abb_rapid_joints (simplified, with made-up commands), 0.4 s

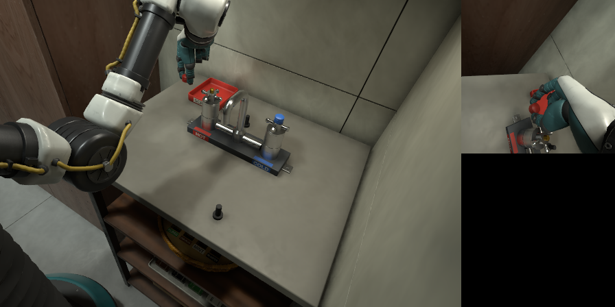R joints 45 9 91 33 -102 -28, 594 -221 150, 0 0 -100, 77 64 0, 3, tips 11 34 123, 26 59 126, 7 45 62, -10 43 56, -22 41 51. Torso joints 353. Base. Camera 73 -540 500, 68 23 -70, 43 -90 11
MoveAbsJ [45.1,9.5,90.6,32.6,-102.4,-28.1], v10, fine, tool0;
g_MoveTo 2.9;
Set_thumb [11.2,34.3,123.5];
Set_index [26.3,59.4,125.6];
Set_middle [6.6,45.0,62.5];
Set_ring [-9.9,43.1,55.6];
Set_little [-22.0,41.4,50.7];
Set_torso [352.9];
Set_base [0.0,0.0,0.0];

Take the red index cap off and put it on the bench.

MoveAbsJ [32.1,7.4,98.9,30.3,-97.8,-28.9], v300, fine, tool0;
g_MoveTo 0.0;
Set_thumb [21.3,52.5,117.6];
Set_index [18.7,43.5,119.2];
Set_middle [6.5,45.2,63.0];
Set_ring [-10.0,43.3,55.5];
Set_little [-21.4,41.6,51.5];
Set_base [0.1,0.0,0.0];
